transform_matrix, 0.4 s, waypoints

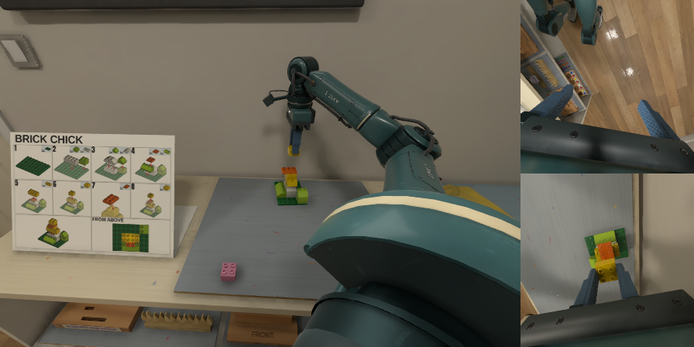R 385 -563 187, 1 1 -100, 69 -72 0, 31. L 282 306 275, 0 0 -100, 0 100 0, 110. Base. Head -49 32. Camera 88 -67 449, 56 -64 -53, -75 -66 0
right matrix: 0.724 0.690 0.013 0.385 0.690 -0.724 0.011 -0.563 0.017 0.001 -1.000 0.187; gripper: 0.031
left matrix: -1.000 0.000 0.000 0.282 0.000 1.000 0.000 0.306 0.000 0.000 -1.000 0.275; gripper: 0.110
base: 0.000 0.000 0.000
head: -0.851 0.562

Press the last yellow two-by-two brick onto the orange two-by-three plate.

right matrix: 0.723 0.690 0.014 0.386 0.690 -0.724 0.011 -0.562 0.018 0.001 -1.000 0.147; gripper: 0.000
left matrix: -1.000 0.000 0.000 0.282 0.000 1.000 0.000 0.306 0.000 0.000 -1.000 0.276
